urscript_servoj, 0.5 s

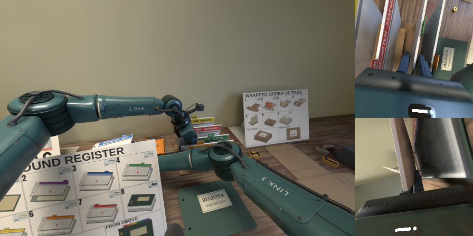R joints 72 -13 -114 59 122 17 -128, 491 303 49, 39 90 -20, -3 -20 -98, 5. L joints 98 14 -101 85 -73 53 -16, 487 -90 139, 6 -49 -87, -99 -13 0, 24. Torso joints 346. Base. Camera 119 -2 495, 84 -2 -54, -2 -100 0
servoj([1.2532, -0.2228, -1.9822, 1.0368, 2.1317, 0.3047, -2.2307]) # right
rq_move(244) # right
servoj([1.7150, 0.2452, -1.7685, 1.4902, -1.2763, 0.9173, -0.2797]) # left
rq_move(200) # left
set_torso([0.346])
set_base([0.000, 0.000, 0.0000])

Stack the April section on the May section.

servoj([1.2525, -0.2227, -1.9812, 1.0358, 2.1289, 0.3029, -2.2283]) # right
rq_move(139) # right
servoj([1.7150, 0.2474, -1.7687, 1.4921, -1.2762, 0.9167, -0.2788]) # left
rq_move(255) # left
set_base([0.000, 0.000, -0.0002])
